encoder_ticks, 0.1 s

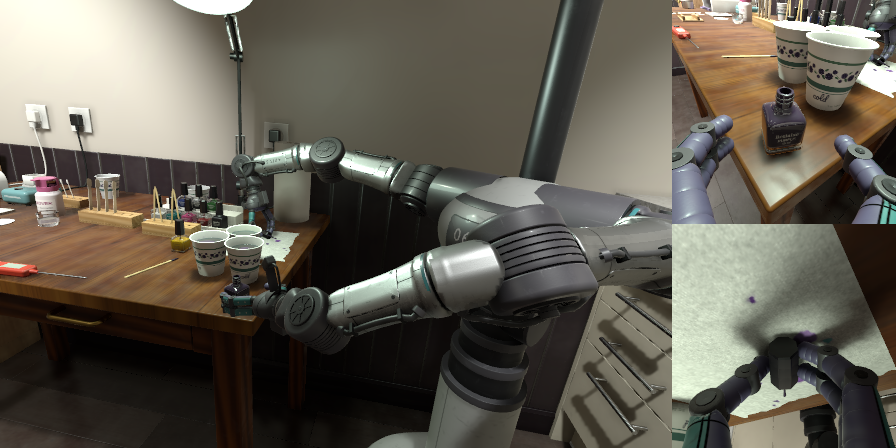R joints 126 69 12 38 145 96 -62, 232 -506 765, -11 39 -91, -96 -27 0, 15, tips 0 -14 97, 8 13 97, -8 13 97. L joints 97 -11 46 61 70 -29 -47, 394 -195 785, 13 -96 -24, -99 -14 0, 62, tips 0 37 96, 8 -36 97, -8 -36 97. Torso joints 145. Camera 557 241 1047, -57 -77 -30, -81 58 7
3477,2828,2187,2479,3699,3145,1347,15,0,-14,97,8,13,97,-8,13,97,3155,1928,2571,2743,2847,1715,1513,62,0,37,96,8,-36,97,-8,-36,97,145

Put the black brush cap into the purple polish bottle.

3485,2827,2185,2479,3696,3150,1349,14,0,-14,96,8,8,97,-8,13,96,3155,1928,2571,2744,2847,1715,1513,62,0,38,96,8,-36,97,-8,-36,97,145
